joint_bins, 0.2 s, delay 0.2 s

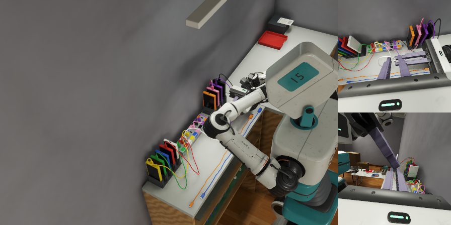R joints 67 64 -87 102 -2 52 -108, 428 -88 187, 0 100 0, 100 0 0, 11. L joints 115 -2 -92 108 -104 93 109, 426 -78 217, 64 0 -77, 0 -100 0, 25. Torso joints 354. Base. Camera -141 1035 1544, 44 -53 -72, -83 -55 -11

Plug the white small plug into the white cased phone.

128 128 128 128 128 128 128 0 128 128 128 128 128 128 127 0 128 128 128 128
